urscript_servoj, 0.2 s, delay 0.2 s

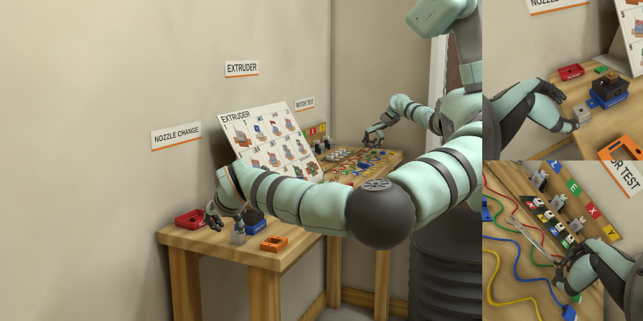R joints -4 73 50 45 112 -92 -23, 299 -788 39, 1 4 -100, 99 -16 1, 0, tips 15 29 91, 15 49 93, 5 29 64. L joints 62 67 -48 94 107 -51 40, 594 190 48, -15 -52 -84, -96 27 0, 44, tips 13 -11 105, 17 -68 105, 4 -68 105. Torso joints 165. Base. Camera 295 1050 404, 29 -93 -22, -96 -29 -4
servoj([-0.0626, 1.2751, 0.8715, 0.7827, 1.9617, -1.6024, -0.3940]) # right
rq_move(255) # right
set_thumb([0.015, 0.029, 0.091]) # right
set_index([0.015, 0.049, 0.093]) # right
set_middle([0.005, 0.029, 0.064]) # right
servoj([1.0792, 1.1762, -0.8350, 1.6424, 1.8753, -0.8830, 0.6952]) # left
rq_move(116) # left
set_thumb([0.013, -0.011, 0.105]) # left
set_index([0.017, -0.068, 0.105]) # left
set_middle([0.004, -0.068, 0.105]) # left
set_torso([0.165])
set_base([0.000, 0.000, 0.0000])

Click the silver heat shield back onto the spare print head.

servoj([-0.0261, 1.2263, 0.8380, 0.7585, 1.9159, -1.5466, -0.4519]) # right
set_thumb([0.019, 0.055, 0.070]) # right
set_index([0.022, 0.025, 0.070]) # right
servoj([1.0644, 1.1339, -0.8749, 1.6794, 1.7415, -0.8251, 0.7833]) # left
rq_move(122) # left
set_thumb([0.013, -0.012, 0.105]) # left
set_index([0.017, -0.066, 0.105]) # left
set_middle([0.004, -0.066, 0.105]) # left
